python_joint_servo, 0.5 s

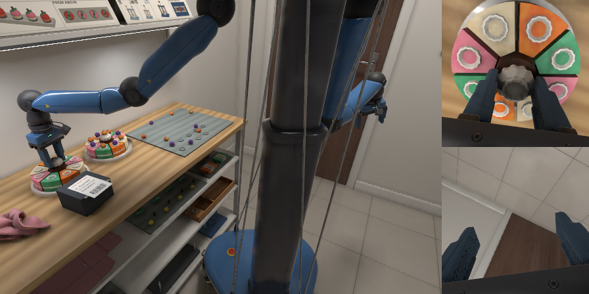R joints 54 -13 126 0 -92 -55, 281 -494 94, 21 -29 -93, 3 96 -29, 94. L joints 96 42 52 0 -93 -28, 24 802 89, 0 0 -100, -92 39 0, 43. Torso joints 711. Base. Camera -778 236 603, 86 -4 -51, -4 -100 0
right.servo_j([0.950, -0.222, 2.192, 0.006, -1.601, -0.952])
right.gripper.move(0.094)
left.servo_j([1.668, 0.729, 0.902, 0.002, -1.631, -0.497])
left.gripper.move(0.043)
torso.move(0.711)
base.move(0.000, 0.000, 0.000)

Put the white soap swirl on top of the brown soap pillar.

left.servo_j([1.668, 0.726, 0.894, 0.002, -1.617, -0.498])
left.gripper.move(0.058)
